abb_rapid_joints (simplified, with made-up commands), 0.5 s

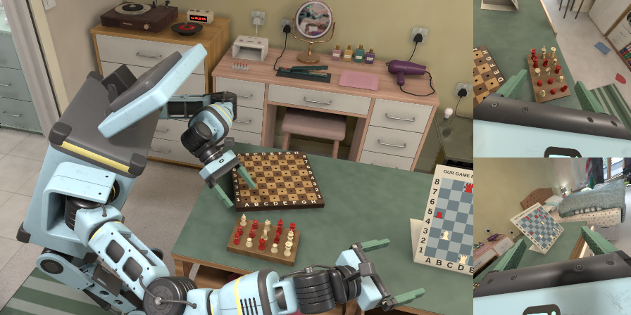R joints 100 46 -37 54 -82 38 -32, 787 -453 1168, 93 35 -8, 34 -93 -15, 110. L joints 117 8 -77 117 -135 81 68, 458 -132 1077, 62 -52 -58, -64 -77 1, 95. Torso joints 397. Base. Camera 431 -981 1848, 1 80 -60, 100 0 2
T_ROB_R: MoveAbsJ [100.4,45.7,-36.7,54.3,-81.6,37.7,-31.7], v10, fine, tool0;
T_ROB_R: g_MoveTo 110.0;
T_ROB_L: MoveAbsJ [116.8,7.9,-76.7,116.8,-135.1,81.0,68.5], v10, fine, tool0;
T_ROB_L: g_MoveTo 94.5;
Set_torso [396.8];
Set_base [0.0,0.0,0.0];

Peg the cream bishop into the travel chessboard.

T_ROB_R: MoveAbsJ [100.4,45.7,-36.7,54.4,-81.6,37.7,-31.6], v10, fine, tool0;
T_ROB_L: MoveAbsJ [113.3,7.7,-80.2,116.1,-138.7,82.5,71.4], v100, fine, tool0;
T_ROB_L: g_MoveTo 23.3;
